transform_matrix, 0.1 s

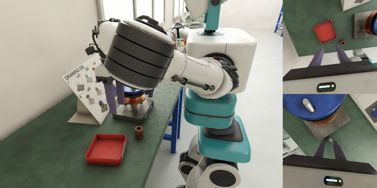R 362 -183 894, 12 12 -98, 70 -72 0, 33. L 365 239 1066, 0 0 -100, -6 -100 0, 54. Base. Camera 112 724 1394, 28 -84 -47, -96 -29 -5
right matrix: 0.708 0.695 0.123 0.362 0.685 -0.719 0.122 -0.183 0.173 -0.003 -0.985 0.894; gripper: 0.033
left matrix: 0.998 -0.063 -0.002 0.365 -0.063 -0.998 0.000 0.239 -0.002 0.001 -1.000 1.066; gripper: 0.054
base: 0.000 0.000 0.000

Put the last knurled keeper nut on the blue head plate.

right matrix: 0.703 0.701 0.122 0.363 0.690 -0.713 0.123 -0.183 0.173 -0.002 -0.985 0.892
left matrix: 0.998 -0.063 -0.002 0.365 -0.063 -0.998 0.000 0.240 -0.002 0.001 -1.000 1.066
